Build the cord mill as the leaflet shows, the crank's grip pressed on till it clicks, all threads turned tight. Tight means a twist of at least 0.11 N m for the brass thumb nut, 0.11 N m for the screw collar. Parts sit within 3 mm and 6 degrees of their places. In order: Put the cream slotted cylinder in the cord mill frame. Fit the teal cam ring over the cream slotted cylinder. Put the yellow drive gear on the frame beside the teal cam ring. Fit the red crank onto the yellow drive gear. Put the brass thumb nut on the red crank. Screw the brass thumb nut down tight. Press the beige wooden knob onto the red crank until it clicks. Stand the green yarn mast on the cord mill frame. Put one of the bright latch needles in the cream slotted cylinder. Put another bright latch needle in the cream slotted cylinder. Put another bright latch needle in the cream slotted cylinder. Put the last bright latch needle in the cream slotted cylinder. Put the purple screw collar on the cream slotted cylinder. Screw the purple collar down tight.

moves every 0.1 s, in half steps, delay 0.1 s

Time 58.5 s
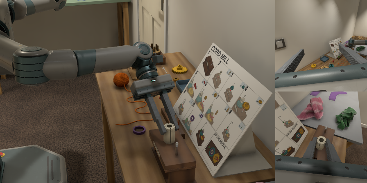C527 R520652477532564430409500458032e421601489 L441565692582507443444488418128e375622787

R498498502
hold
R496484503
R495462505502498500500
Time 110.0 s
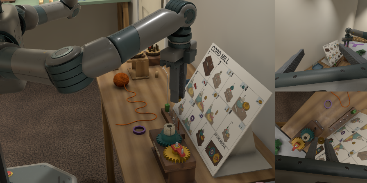C527 R526635492500600501557500582025e452590455 L466565647581507442443488419128e402622743

R483546346498440498500
R486554372498448498500
R490554416498464498500
R493550452
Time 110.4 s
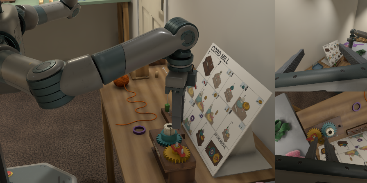C527 R523641466500600501526499597025e443596446 L466565647581507442443488419128e402622743

R494534481
hold
hold
R498498502500498500500
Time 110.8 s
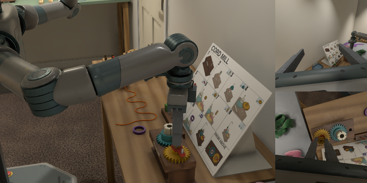C527 R523648460500600500518500598025e441599444 L466565647581507442443488419128e402622743

hold
hold
hold
hold
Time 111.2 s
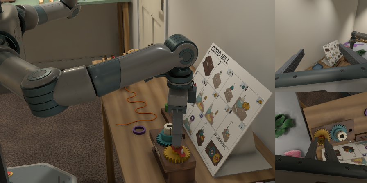C527 R523649460500600500517500599025e441599444 L466565647581507442443488419128e402622743

hold
hold
R497496505
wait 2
R498496502
R498496502
hold
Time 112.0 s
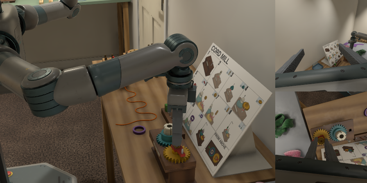C527 R523648460500600500517500599025e441599444 L466565647581507442443488419128e402622743

hold
R498498502
R499498504
hold
R499500504
R498506502
R498512500
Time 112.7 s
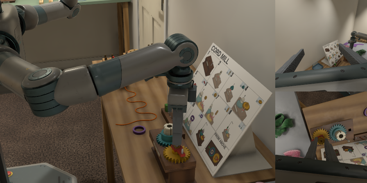C527 R523649461500600500517500599025e441599444 L466565647581507442443488419128e402622743

R498512500
hold
hold
hold
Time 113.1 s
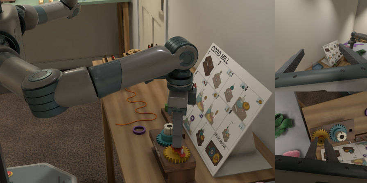C527 R523650461500600500517500599025e441600444 L466565647581507442443488419128e402622743

R498500500500546500500
R498500500500594500500e505494503
R498500500500632500500
R498500500500646500500
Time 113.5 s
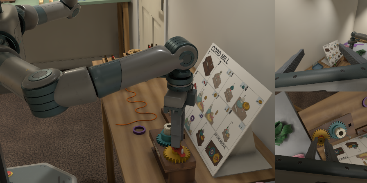C527 R523651461500600500543500590025e441600444 L466565647581507442443488419128e402622743

R498500500500650500500
R496500501500652500500
R496500501500654500500
R496500501500654500500e502496502
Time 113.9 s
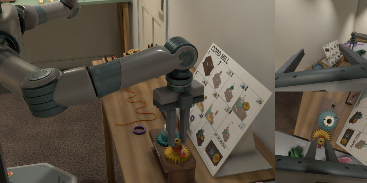C527 R523651461500600500595500531025e441599444 L466565647581507442443488419128e402622743

R496500503500654500500
R496500503500652500500
R496500503500652500500
R496500503500652500500
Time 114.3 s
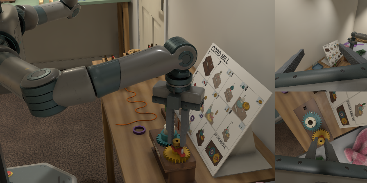C527 R523651461500600500587500450025e441599443 L466565647581507442443488419128e402622743

R496500503500652500500e498496500
R498500502500652500500
R498500502500654500500
R498500502500652500500
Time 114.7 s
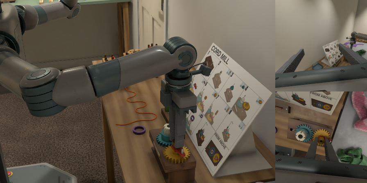C527 R523651461500600500522500402025e440599443 L466565647581507442443488419128e402622743

R498500502500652498500
R498500502500652498500
R498500502500652500500e500496502
R498500502500652500500
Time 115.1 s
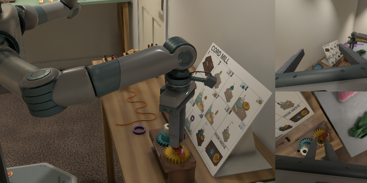C527 R523651461500600500442500419025e440599443 L466565647581507442443488419128e402622743

R498500502500652500500
R498500502500652500500
R498500502500652500500
R498500502500652500500e505494505
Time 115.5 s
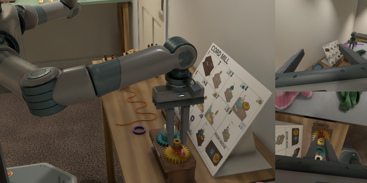C527 R523651461500600499401500488025e441598444 L466565647581507442443488419128e402622743

R498500502500652500500
R498500502502644500500
R498500502502606500500
hold
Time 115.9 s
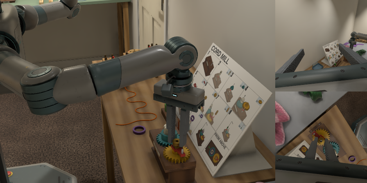C527 R523651461500600500423500564025e441598444 L466565647581507442443488419128e402622743

R498500502500524500500
hold
hold
hold
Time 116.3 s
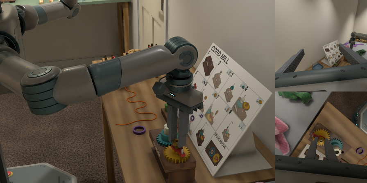C527 R523651461500600500436500577025e441598444 L466565647581507442443488419128e402622743

R498500502500452500510
R498500502500406500507
R496500503500366500500
R496498501500352500500
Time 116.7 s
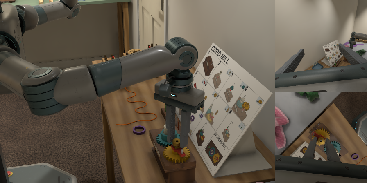C527 R523651461500600500417500556032e441598444 L466565647581507442443488419128e402622743

R496496501500346500500e498496500
R496496501500346500500
R496496501500346500500
R496496501500346500500
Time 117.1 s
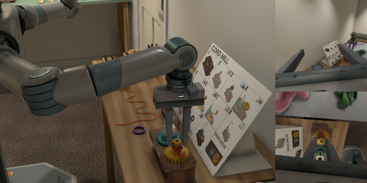C527 R523651461500600500403500476032e441598444 L466565647581507442443488419128e402622743

R498498500500346498500
R498498500500346498500
R498498498500346500500
R498498498500346500500e505498503
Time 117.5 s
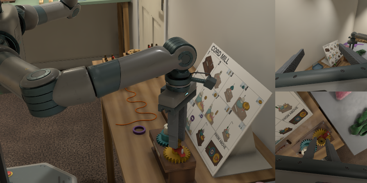C527 R523651461501600500453500412032e440599443 L466565647581507442443488419128e402622743

R498498498500346500500
R498496500500346500500
R498498500500346500500
R498498500500346500500
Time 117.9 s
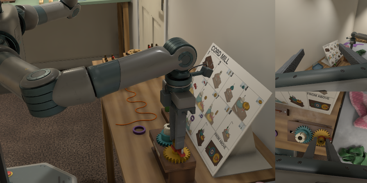C527 R523651461500600500535500406032e440599443 L466565647581507442443488419128e402622743

R498498500500346500500e505500503
R498496500500346498500
R498496500500346500500
R498498500500346500500
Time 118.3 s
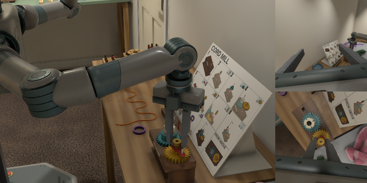C527 R523651461500600500593500464032e440599443 L466565647581507442443488419128e402622743

R498498502500346500500e505494505
R500498502500346500500
R500496502500346498500
R498496502500346500500
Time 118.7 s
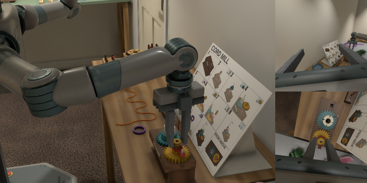C527 R523651461500600501589500546032e441599443 L466565647581507442443488419128e402622743

R498498502500346500500
R498498502498352500500
R498498500500392500500
R498498500500438500500
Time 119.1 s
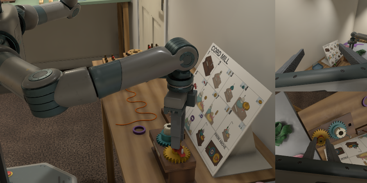C527 R523651461500600500526500597032e441599444 L466565647581507442443488419128e402622743

hold
hold
hold
hold
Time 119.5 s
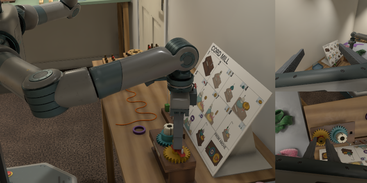C527 R523651461499600501508500600032e441600444 L466565647581507442443488419128e402622743

R496496503500506498485
R496496503500518498500
R496496501500558498500
R496496501500600500500e505492503
R496496501500634500500
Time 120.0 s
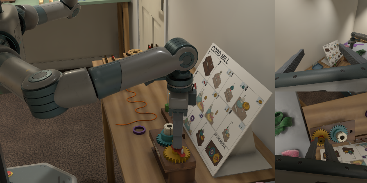C527 R523651461500600500518500598025e441600444 L466565647581507442443488419128e402622743

R496496501500648500500
R496496503500654500500
R496496503500654500500
R496496503500656500500
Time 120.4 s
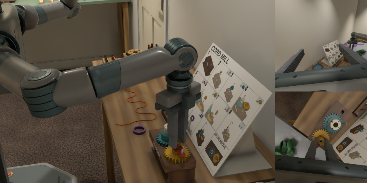C527 R523651461500600500580500559025e441599443 L466565647581507442443488419128e402622743

R496496503502654500500e502496502
R496496503502656500500
R496496503502656500500
R496496503502656500500
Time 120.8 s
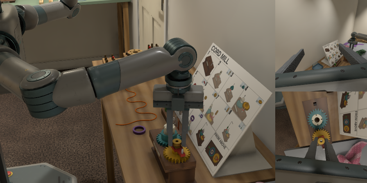C527 R523651461500600500598500479025e440599443 L466565647581507442443488419128e402622743

R499496504500654500500
R499496504500654500500e503496504
R499496504500654500500
R499496504502656500500
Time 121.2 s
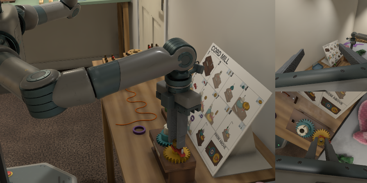C527 R522651461500600500548500413025e440599443 L466565647581507442443488419128e402622743

R499496504502656498500
R501496504500656498500e503496504
R500498502500656500500
R500498502500656500500
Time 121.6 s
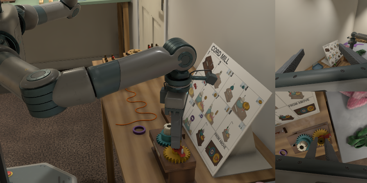C527 R522651461500600500466500406025e440599443 L466565647581507442443488419128e402622743

R500498502500656498500
R500498502500654498500
R500498502500654498500e500494502
R500498502500654500500
